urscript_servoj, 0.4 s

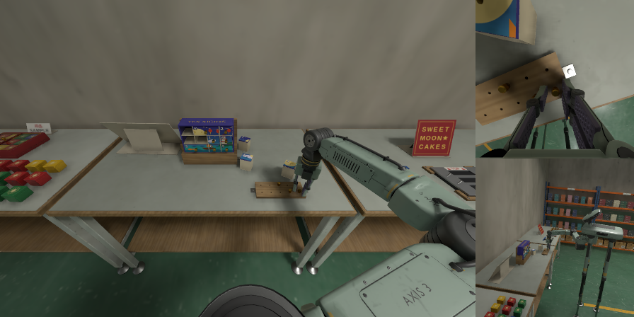R joints 66 101 -93 98 101 -86 -138, 726 -155 37, -1 0 -100, -19 -98 0, 26. Torso joints 618. Base. Head 11 39. Camera 240 17 559, 76 15 -63, 20 -98 0
servoj([1.1548, 1.7701, -1.6289, 1.7054, 1.7634, -1.4932, -2.4126])
rq_move(200)
set_torso([0.618])
set_base([0.000, 0.000, 0.0000])
set_head([0.1969, 0.6790])

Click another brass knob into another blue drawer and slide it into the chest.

rq_move(255)
set_base([0.000, 0.000, -0.0001])
